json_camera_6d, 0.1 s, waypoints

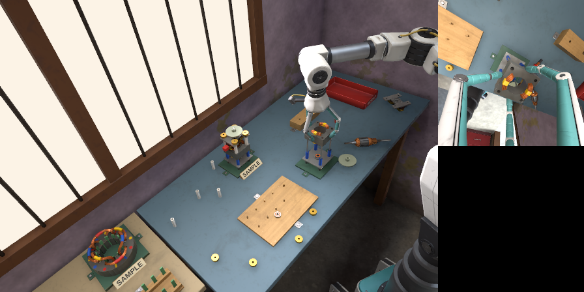R 370 -45 1191, 24 65 72, 70 -63 34, 69, tips 0 -29 197, 42 19 199, -43 20 199. Base. Camera 1004, -15 -72 -68
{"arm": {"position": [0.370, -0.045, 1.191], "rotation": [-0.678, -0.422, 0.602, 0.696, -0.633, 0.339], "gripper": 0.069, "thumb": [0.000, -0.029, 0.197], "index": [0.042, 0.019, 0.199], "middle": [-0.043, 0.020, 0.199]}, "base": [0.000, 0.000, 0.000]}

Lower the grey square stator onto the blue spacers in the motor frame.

{"arm": {"position": [0.375, -0.023, 1.212], "rotation": [-0.676, -0.426, 0.601, 0.699, -0.630, 0.339], "gripper": 0.054, "thumb": [0.000, -0.023, 0.196], "index": [-0.023, 0.006, 0.177], "middle": [0.023, 0.005, 0.177]}, "base": [0.000, 0.000, 0.000]}
